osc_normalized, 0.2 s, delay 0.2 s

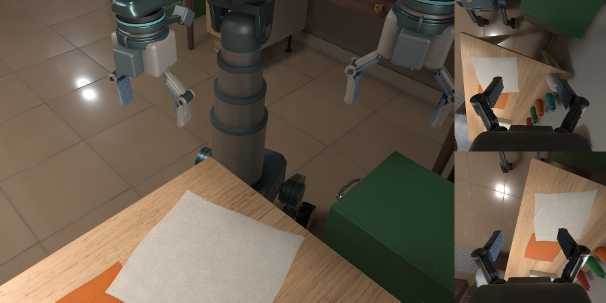R 446 74 969, 0 0 -100, 0 100 0, 96. L 361 399 1033, 0 0 -100, 0 100 0, 96. Base. Camera 848 417 1364, -65 -35 -68, -48 88 0

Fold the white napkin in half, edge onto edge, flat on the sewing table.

[0.111, 0.044, -0.091, 0.004, -0.009, -0.316, -0.40, 0.193, -0.100, -0.118, 0.007, -0.006, -0.313, -0.40, 0.000, 0.000, 0.000]
